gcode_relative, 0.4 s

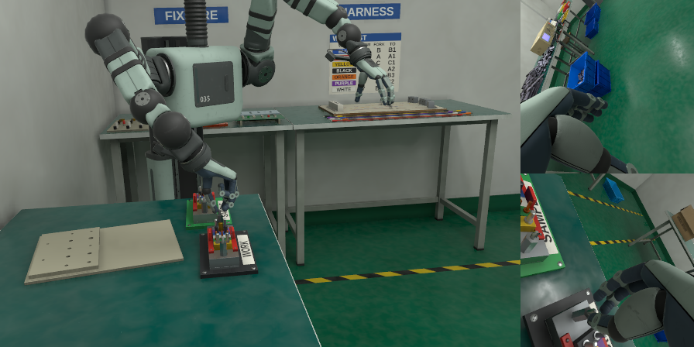R 527 -288 77, 0 0 -100, 15 99 0, 9, tips 11 29 104, 20 53 105, 5 47 104, -9 35 48. L 481 289 236, 0 0 -100, -100 0 0, 81, tips 13 10 103, 18 -89 104, 3 -89 105, -11 -90 102. Base. Camera 1299 -837 416, -73 63 -27, 66 75 -3

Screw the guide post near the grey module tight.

T1 G91 G1 X1.5 Y-0.8 Z-0.6 A-0.1 B0.0 C50.4 S13.5
T1 M100 (index) 0.1 -0.9 0.0
T1 M100 (middle) 0.0 2.3 0.9
T1 M100 (ring) 0.0 -1.1 5.2
T2 G91 G1 X0.4 Y0.1 Z-0.2
